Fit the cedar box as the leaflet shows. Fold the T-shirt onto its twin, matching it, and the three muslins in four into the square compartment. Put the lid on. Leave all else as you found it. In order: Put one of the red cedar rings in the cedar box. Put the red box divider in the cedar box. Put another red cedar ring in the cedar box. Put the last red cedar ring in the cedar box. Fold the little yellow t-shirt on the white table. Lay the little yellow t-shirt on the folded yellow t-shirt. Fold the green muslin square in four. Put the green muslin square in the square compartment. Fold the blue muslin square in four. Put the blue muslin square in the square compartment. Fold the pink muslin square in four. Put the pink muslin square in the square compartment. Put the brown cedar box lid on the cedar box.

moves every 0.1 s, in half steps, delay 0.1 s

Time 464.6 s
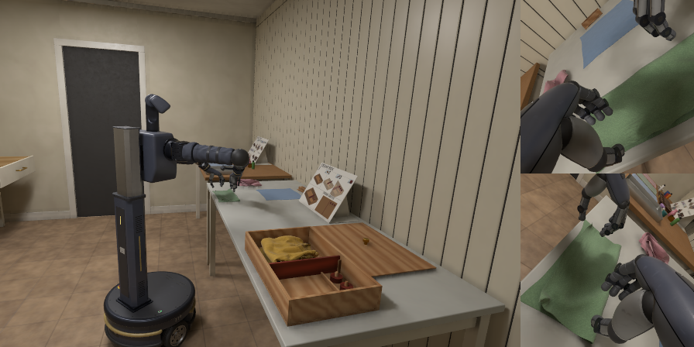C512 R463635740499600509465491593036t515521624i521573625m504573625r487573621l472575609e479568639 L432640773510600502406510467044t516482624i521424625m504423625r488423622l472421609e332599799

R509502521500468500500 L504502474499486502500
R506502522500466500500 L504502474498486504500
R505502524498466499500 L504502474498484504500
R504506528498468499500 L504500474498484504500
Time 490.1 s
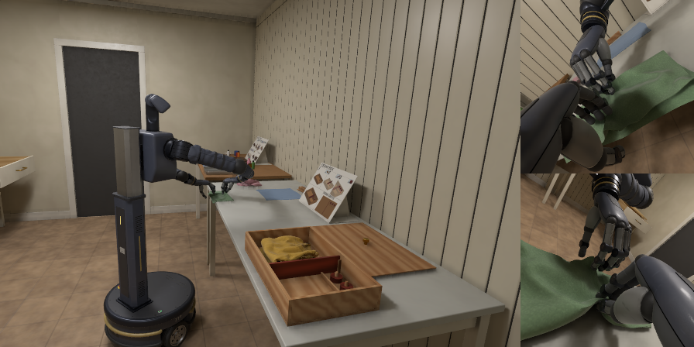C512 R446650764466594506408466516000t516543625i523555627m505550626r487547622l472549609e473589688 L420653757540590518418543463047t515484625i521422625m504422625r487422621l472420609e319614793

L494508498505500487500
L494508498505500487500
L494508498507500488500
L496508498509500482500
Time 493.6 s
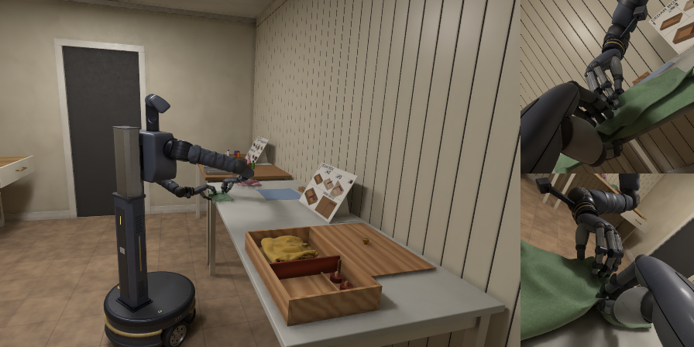C512 R446650764466594506408466516000t516543625i523555627m505550626r487547622l472549609e473589688 L426655759570564531442577474029t515475625i521431625m504431625r487431621l472429609e315624785

L498494499497500507500t500495500i500504500m500505500r500505500l500505500
L498494499497500507500t500495500i500504500m500505500r500505500l500505500
L498494499496500509500t499495500i500505500m500505500r500505500l501505500
L500494500495500511500t499495500m500505500r500505500l501505500
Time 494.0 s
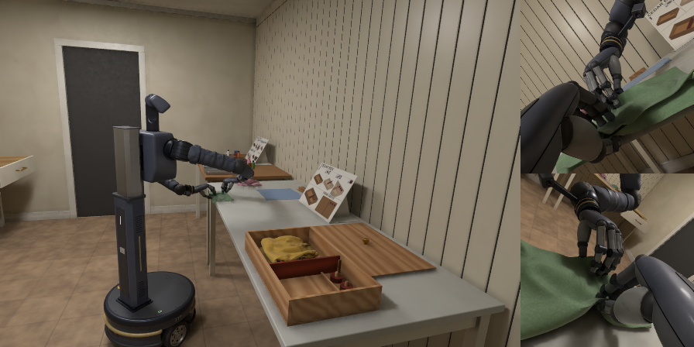C512 R446650764466594506408466516000t516543625i523555627m505550626r487547622l472549609e473589688 L426654759566569530437573472018t516469625i521436625m504437625r487437622l472435609e315622786

L500494500495500513500t500495500i500505500m500505500r500505500l500505500
L498494499495500513500t500494500i500505500m500506500r500505500l500505500
L496494498495500513500t500494500i500505500m500506500r500505500l500505500
L498496499496500509500t500494500i500505500m500506500r500505500l500505500
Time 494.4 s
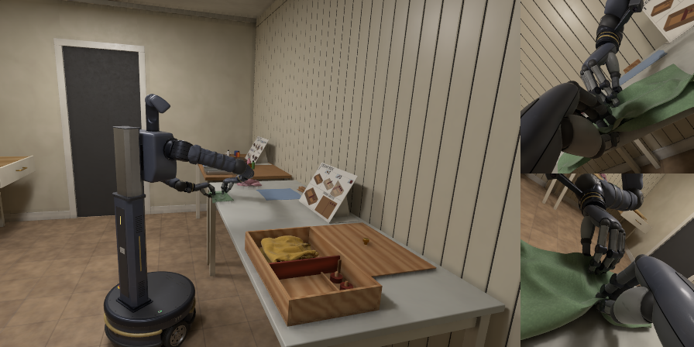C512 R446650764466594506408466516000t516543625i523555627m505550626r487547622l472549609e473589688 L425653758560575527431566470007t515464625i521441625m504443626r487443622l472441609e316621788

L500498500497500507500t500493500i500505500m500506500r500505500l500505500
Lt500493499i500506500m500507499r500505500l500505500
Lt500492499i500507499m501507499r500505500l500506500
Lt500496498i500509498m501504498r500504500
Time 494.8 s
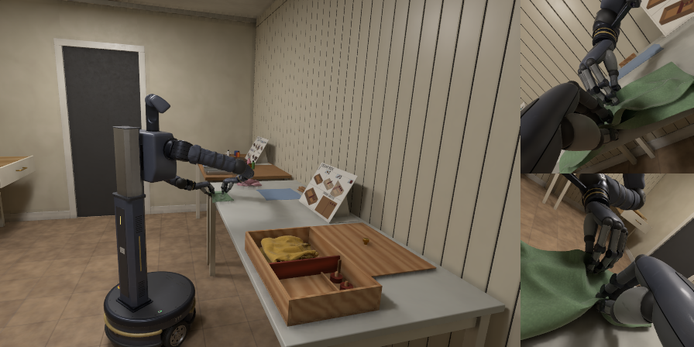C512 R446650764466594506408466516000t516543625i523555627m505550626r487547622l472549609e473589688 L425653758556579525428561468000t515460626i521444627m503447627r487449622l472447609e317619789

Lt501487496i499509497m501508497
Lt502472489i498517494m501511495
Lt504458481i497522490m501514493
Lt505456477i497525488m502515492
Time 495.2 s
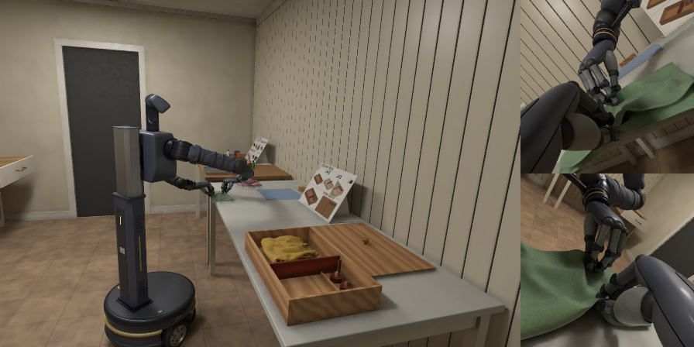C512 R446650764466594506408466516000t516543625i523555627m505550626r487547622l472549609e473589688 L425653758556579525428562468000t515460626i521447627m504449627r487453622l472451609e317619789

Lt505456477
hold
Lm503514492
hold
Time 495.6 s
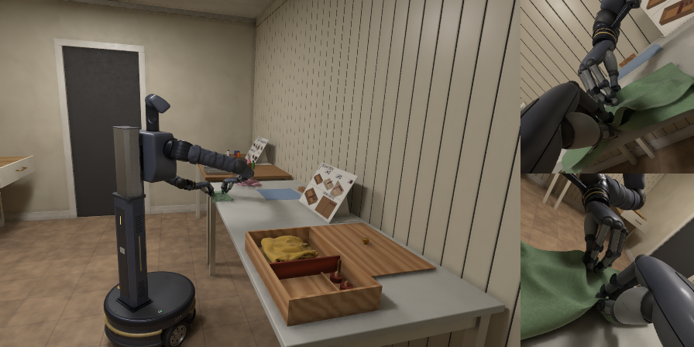C512 R446650764466594506408466516000t516543625i523555627m505550626r487547622l472549609e473589688 L425653758556579525428562468000t516457625i522446627m501450627r487453622l472451609e317619789

hold
R502498501499500497500 L500498500496498505500
R502496501 L502492501494496510500
R502492501500500496500 L504484502491496516500
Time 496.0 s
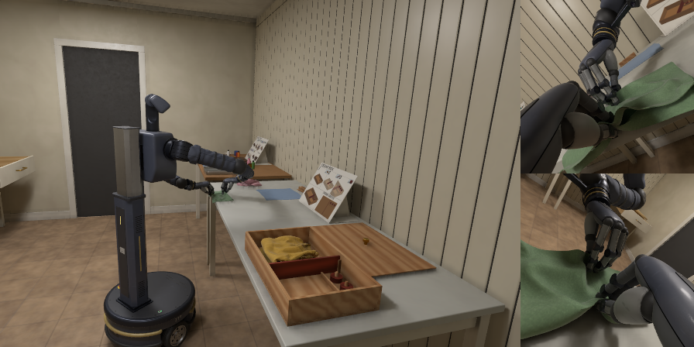C512 R446650764467594506407467516000t516543625i523555627m505550626r487547622l472549609e473589688 L425652758554581524427559466000t516457625i522446627m504450627r487453622l472451609e318619789

R504488502500500494500 L505478504492496520500e528476516
R504488502500500494500 L505478504491494522500e533474515
R504488502498500495500 L504480502489494521500e532476511
R504490502498500495500 L502482501491496516500
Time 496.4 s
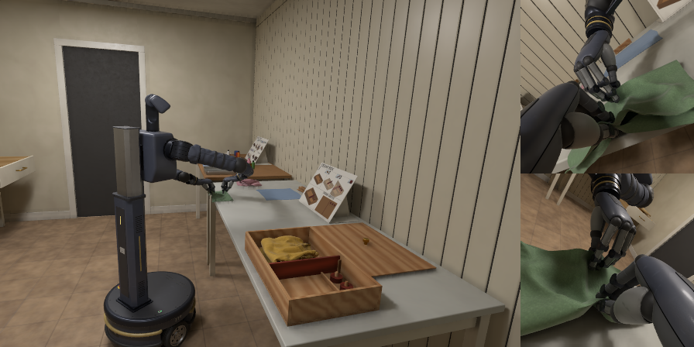C512 R446648764470595506406470516000t516543625i523555627m505550626r487547622l472549609e474587688 L425649759542588521421547461000t516457625i523445627m504450627r487453622l472451609e323615791

R502494501 L499488502495496511500
R502496501 L500494500497498507500
hold
L498500499
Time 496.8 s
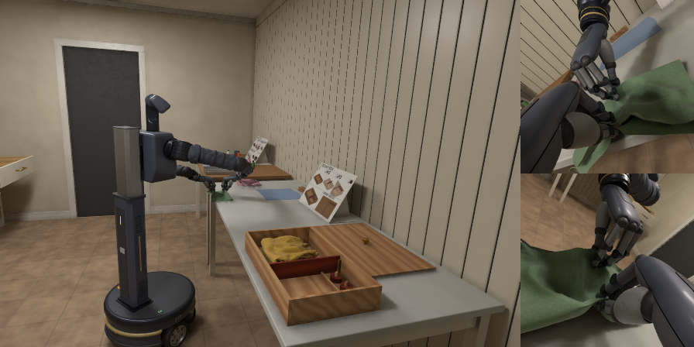C512 R446647764473596505405472516000t516543625i523555627m505550626r487547622l472549609e474586688 L426646759533593518418538457000t516456625i523445627m504449627r487453622l472451609e327612792

hold
R502498501 L498500499
R503492499501500498500 L500494500499498502500
R504484500 L502484501498498506500
R507474503500500496500 L504474500495498507500
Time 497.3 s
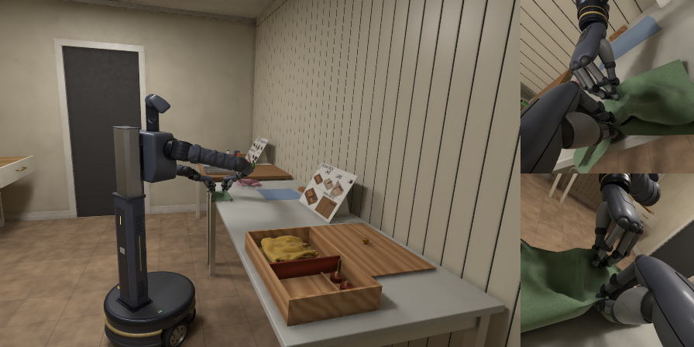C512 R447646764473596505405472516000t516543625i523555627m505550626r487547622l472549609e474585688 L426646759532593517418537456000t516456625i523445627m504449627r487453622l472451609e327612792

R507468503500498494500 L506468500494498508500
R507464503500498494500 L506466500494498510500
R507462503498500495500 L506464500493498512500
R507462503498500495500e506472502 L506462500495498511500e527472507
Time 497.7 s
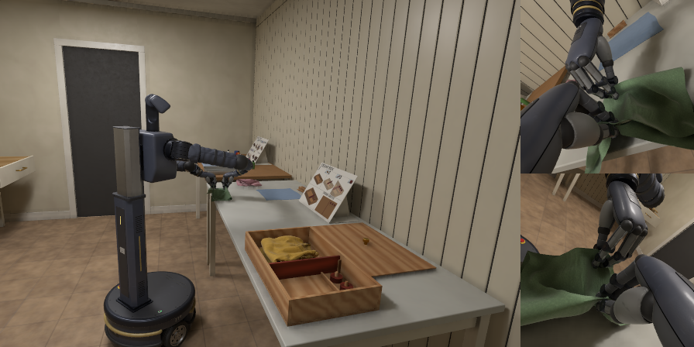C512 R448640765476597504404476515000t516543625i523555627m505550627r487547622l472549609e475582687 L427640759526596514416530454000t516456625i523445627m504449628r487453622l472451609e332608793

R507462503500500496500e504472500 L506462502496498509500e525470508
R508460501500500496500e504478500 L506460502495498507500
R508458501500500496500e504476495 L504460502497500507500
R507456503500502496500 L504458502498502506500
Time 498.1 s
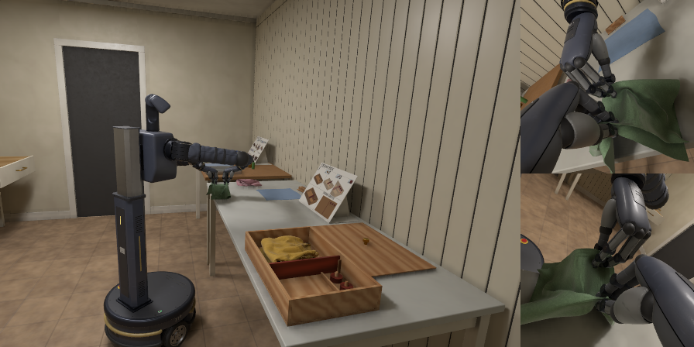C512 R449630765480598503403479514000t516543625i523555627m505550627r487547622l472549609e476575687 L429630759519598510415521452000t516456625i523445627m504449628r487453622l472451609e338601795

R506456500500504496500 L501456503498502504500
R501456498502508496500 L494456504498506504500
R494454498502514496500 L488456508498512504500
R482456497499522497500 L477460510498520504500
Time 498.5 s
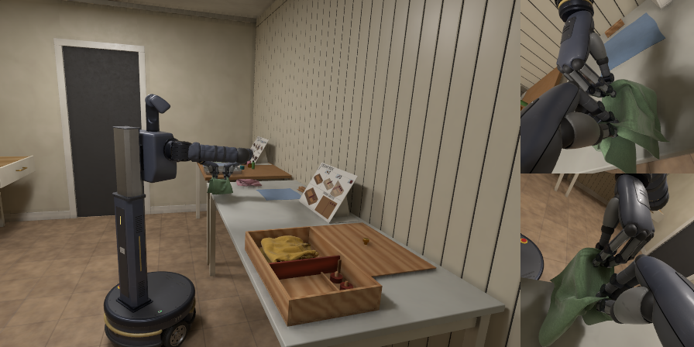C512 R449622765482598503403482517000t516543625i523555627m505550627r487547622l472549609e477572686 L429622760516598509413519455000t516456625i523445627m504449628r487453622l472451609e339597797

R473462493499528497500 L466464514498526504500
R466464493499530497500e511472457 L461466516499528502500
R464466492501532498500e511470457 L458468518499530502500
R463470491501534498500 L456472517499532502500
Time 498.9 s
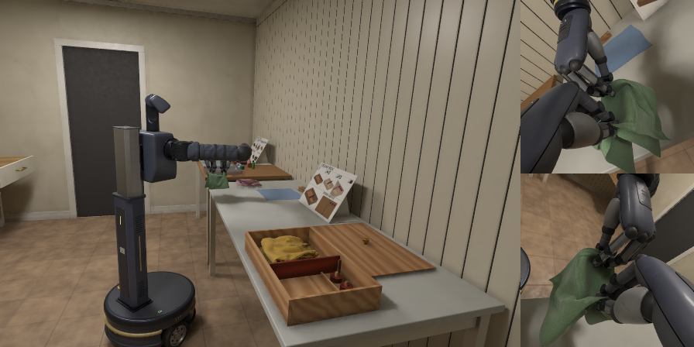C512 R443614764485599505408484535000t516543625i523555627m505550627r487547622l472549609e480567678 L423614763516599505406516471000t516456625i523445627m504449628r487453622l472451609e331592802

R461472490499534497500 L458472518499532502500
R461478490499534497500 L459476520499532502500
R460484492500534500500 L459484520499532502500
R458490492500534500500i496474488 L460492518499532502500
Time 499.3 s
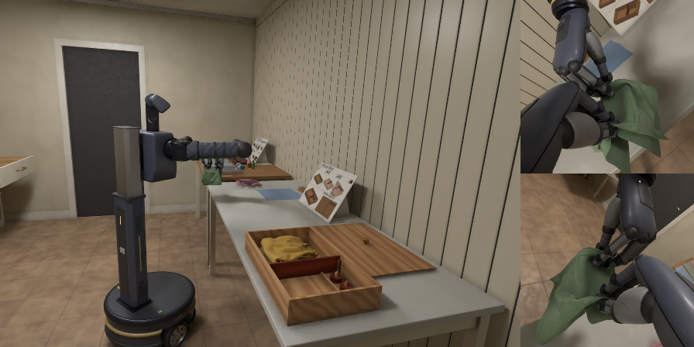C512 R434608762488599508419485556000t517543625i523555627m505550627r487547622l472549609e481561671 L414608766515599501401515495000t516456625i523445627m504448628r487453622l472452609e317587806

R461494490499534497500e499464482 L462496519499532502500
R468498493499526497500e497468492 L470500516499526502500e457486504
R478498495500518500500e497478497 L478500512501516503500
R491500496 L490500509502508501500
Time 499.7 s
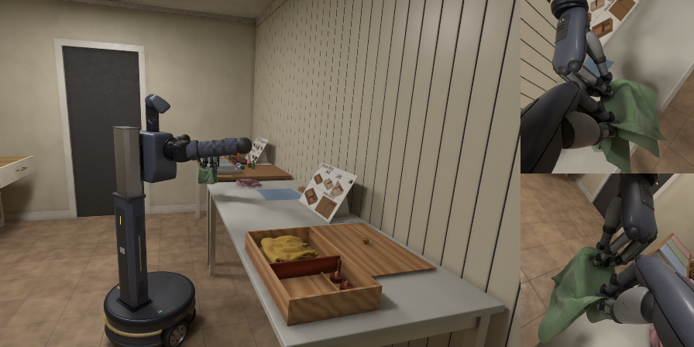C512 R425606760491599510434486574000t517544625i523555627m505550627r487547622l472549609e480554668 L406606769514599497403514519000t516456625i523445627m504448628r487453622l472452609e305584808

R499502497500504500500 L498502506
L498502504
R503500499
hold
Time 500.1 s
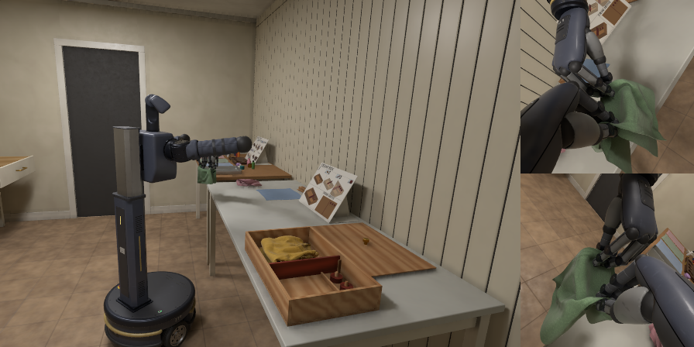C512 R424607760491599511437486576000t517544625i523555627m505550627r487547622l472549609e480554668 L405606769514599497404514522000t516456625i523445627m504448628r487453622l472451609e305584808

hold
hold
hold
B500500501
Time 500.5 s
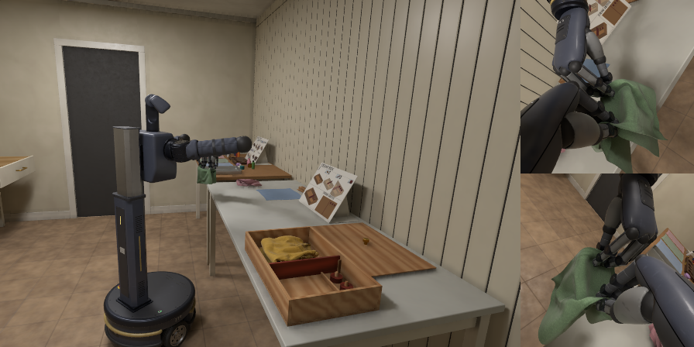C512 R424606760491599511437486576000t517544625i523555627m505550627r487547622l472549609e480554667 L405606769514599497404514522000t516456625i523445627m504448628r487453622l472452609e305584808

B498500506
B496500516
B494500526
B492500535
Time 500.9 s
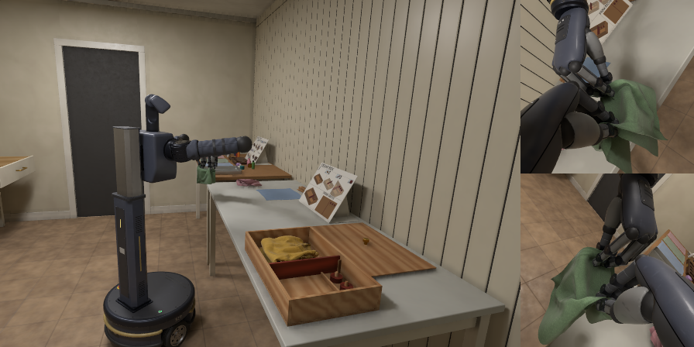C512 R421607762490599511434485574000t517544625i523555627m505550627r487547622l472549609e480554672 L402606770514599497403514519000t516456625i523445627m504448628r487453622l472451609e298584804

R499500502 L495502506 B490500542
B488499550
B486499557
B484499563
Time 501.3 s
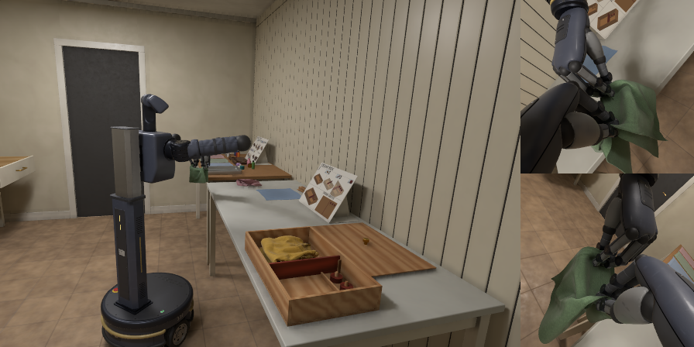C512 R405607768489599509424486564000t517544625i523555627m505550627r487547622l472549609e477554690 L385606774514599499401514505000t516456625i523445627m504448628r487453622l472452609e276584791

L494500501 B483499568
B482499573
B482499576
L496502504 B481499578
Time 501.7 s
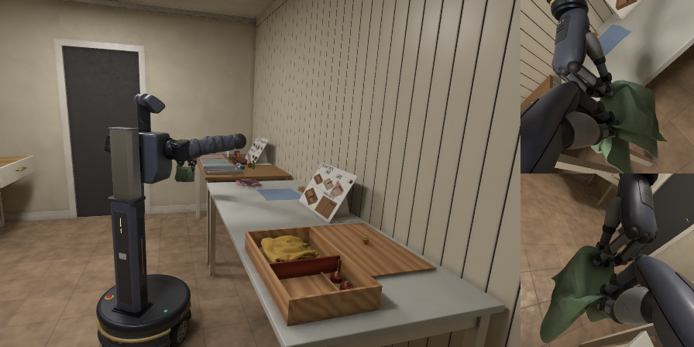C512 R384607773487599507414486548000t517544625i523555627m505551627r487547622l472549609e470554706 L363606774514599502402514486000t516456625i523445627m504448628r487453622l472451609e256584774

R503500500 B481499579
B481499578
B482499576
Rm500485492 B482499574
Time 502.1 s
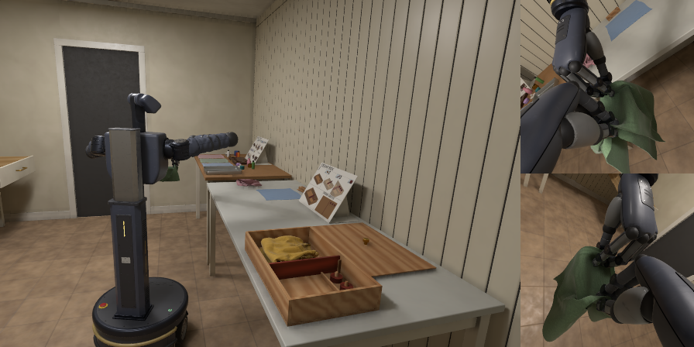C512 R353606772486599504404486523000t516544625i523555627m505551627r487547622l472549609e452554733 L332606768513599506409515460000t516456625i523445627m504448628r487453622l472452609e227584734

B483499570
B485499565
B486499558
L499502503 B488499551
